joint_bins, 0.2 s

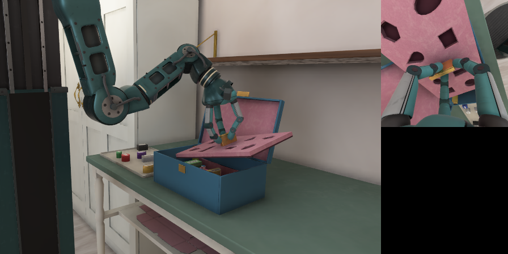R joints -61 7 118 -39 -88 -135, 344 295 187, 20 8 -98, -97 -9 -20, 20, tips 0 -13 151, 24 14 153, -12 7 154. Torso joints 719. Base. Camera 605 -486 349, -42 89 -17, 90 43 2

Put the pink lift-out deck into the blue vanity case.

128 128 128 130 127 128 10 128 128 128 128 128 128 128 128 128 128 128 128 128
